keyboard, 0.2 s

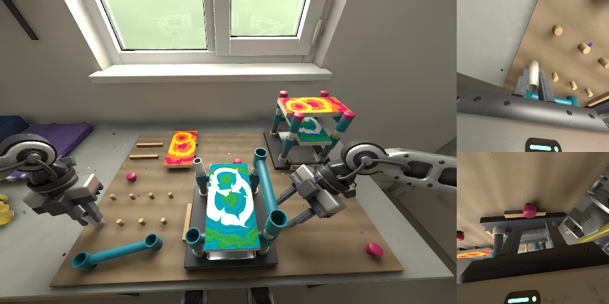R 147 388 169, -55 82 -17, 29 0 -96, 50. L -360 405 160, 6 98 -20, 96 0 29, 20. Base. Head -2 45. Camera 464, 0 71 71, 100 0 0

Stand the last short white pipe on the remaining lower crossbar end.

L> x20
